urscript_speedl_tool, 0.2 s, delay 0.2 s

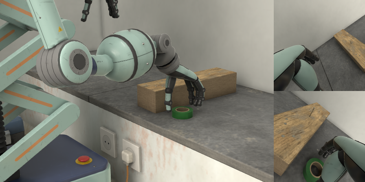R 117 424 1256, 0 100 0, 79 0 61, 78, tips 15 1 124, 21 94 126, 4 94 125, -12 94 122. L -120 185 1436, 0 100 0, -80 0 -60, 96, tips 15 12 123, 21 -106 124, 4 -106 125, -13 -107 122. Camera 459, -1 29 96, 100 3 0

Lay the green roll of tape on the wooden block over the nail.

speedl(in_tool([-0.001, 0.001, 0.014, 0.00, 0.00, 0.00]), a=5) # right
rq_move(52) # right
set_thumb([0.005, 0.000, 0.001]) # right
set_index([0.000, 0.000, 0.000]) # right
set_middle([0.000, 0.000, 0.000]) # right
set_ring([0.000, 0.000, 0.000]) # right
speedl(in_tool([0.000, 0.000, 0.000, 0.00, 0.00, 0.00]), a=5) # left
rq_move(0) # left
set_thumb([0.000, 0.000, 0.000]) # left
set_index([0.000, 0.000, 0.000]) # left
set_middle([0.000, 0.000, 0.000]) # left
set_ring([0.000, 0.000, 0.000]) # left
